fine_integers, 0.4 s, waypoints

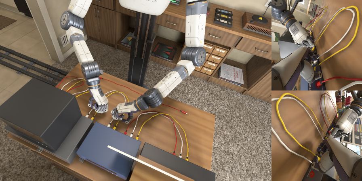R 571 -66 848, 50 -25 -83, 13 97 -21, 10, tips 17 29 106, 18 64 108, 6 43 75, -10 40 66, -22 39 59. L 584 74 850, 53 -11 -84, 3 99 -11, 11, tips 17 -30 106, 17 -68 108, 6 -43 75, -10 -40 66, -21 -39 59. Camera 916 187 1572, -60 -10 -79, -30 95 10
57149,-6563,84792,946,25759,-3257,950,1744,2932,10644,1783,6448,10785,579,4318,7460,-974,3999,6575,-2157,3942,5941,58418,7364,84972,-59,25835,-1537,1076,1728,-2961,10648,1722,-6750,10829,577,-4324,7457,-985,-4010,6584,-2137,-3909,5934

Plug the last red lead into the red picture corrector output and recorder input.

49173,-7748,88305,6602,25018,-3946,933,1751,2900,10650,1776,6456,10778,570,4320,7472,-979,3990,6549,-2139,3942,5954,51715,17384,88779,-5571,24938,746,967,1730,-2960,10650,1720,-6459,10786,571,-4329,7472,-992,-4050,6576,-2072,-3947,5920
